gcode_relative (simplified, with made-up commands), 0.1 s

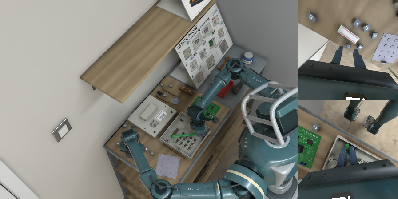R 360 -26 48, -16 -14 -98, -65 76 0, 10. L 565 286 69, 0 0 -100, -95 -32 0, 33. Base. Camera -26 770 1639, 38 -42 -82, -81 -59 -8

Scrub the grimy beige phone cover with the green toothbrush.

T1 G91 G1 X5.4 Y0.8 Z0.0 A0.0 B0.0 C0.0 S0.3
